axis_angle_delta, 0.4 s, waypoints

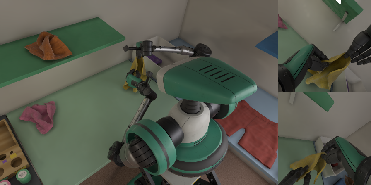R 552 -177 282, 22 -15 -96, 79 -55 27, 0, tips 14 40 123, 21 56 125, 4 56 124, -12 52 122, -27 54 109. L 521 -130 211, 66 -72 -22, -74 -68 -1, 0, tips 15 -37 125, 21 -51 126, 4 -50 126, -13 -47 122, -28 -49 109. Base. Camera -160 515 1015, 48 -50 -72, -65 -76 9

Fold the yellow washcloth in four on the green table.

right position: -0.8 1.5 0.0; rotation: 0.01 -0.09 1.00 11.6; gripper: 0.0; thumb: 0.3 1.3 -0.5; index: -0.1 -0.7 -0.3; middle: 0.0 -0.2 -0.1; ring: 0.0 0.0 0.0; little: 0.0 0.0 0.0
left position: -0.4 2.8 0.9; rotation: 0.72 -0.06 -0.69 5.2; thumb: 0.2 -2.0 -0.8; index: -0.1 1.1 -0.4; middle: 0.1 0.6 -0.3; ring: 0.0 0.0 0.0; little: 0.0 -0.1 0.0
base: 0.0 0.0 0.0
